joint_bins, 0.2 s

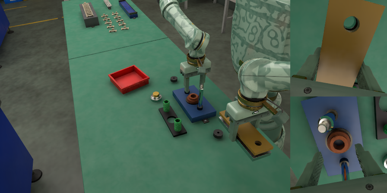R joints 91 14 -108 107 -126 86 -18, 371 -15 99, 0 1 -100, 100 -3 0, 58. L joints 102 67 -111 121 -122 90 -65, 393 311 154, -1 0 -100, 100 -3 -1, 56. Torso joints 353. Base. Camera 774 669 687, -21 -75 -62, -94 33 -8

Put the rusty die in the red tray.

122 127 125 122 126 123 125 134 128 128 128 128 128 128 128 105 128 128 128 128
